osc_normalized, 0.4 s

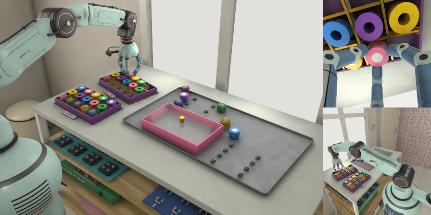R 42 -695 46, 1 -1 -100, 59 -81 1, 33, tips 0 -24 147, 21 12 146, -21 12 146. Base. Camera -1029 306 737, 57 -64 -52, -76 -65 -2

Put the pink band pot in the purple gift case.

[-0.003, 0.001, -0.009, 0.000, 0.000, 0.000, 0.55, 0.000, -0.022, 0.006, 0.032, 0.019, 0.008, -0.031, 0.019, 0.010, 0.000, 0.000, 0.000]
